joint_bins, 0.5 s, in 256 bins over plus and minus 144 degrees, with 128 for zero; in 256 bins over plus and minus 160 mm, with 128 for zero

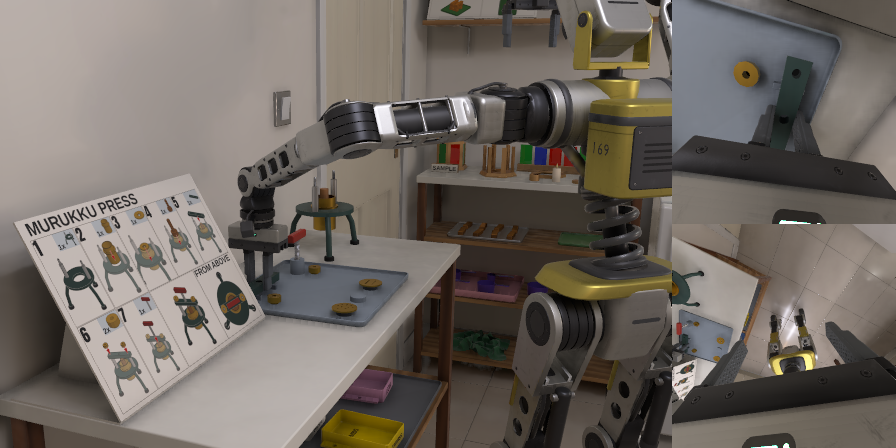R joints 152 5 -125 62 -26 103 -135, 401 -44 504, 0 0 -100, 0 -100 0, 110. L joints 95 101 -121 78 -86 65 -60, 246 640 27, 0 0 -100, 60 80 0, 25. Torso joints 467. Base. Camera -1138 888 486, 93 -28 -23, -29 -96 0

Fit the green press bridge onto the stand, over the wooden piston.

128 128 128 128 128 128 128 255 128 130 135 131 125 135 129 0 128 128 128 128
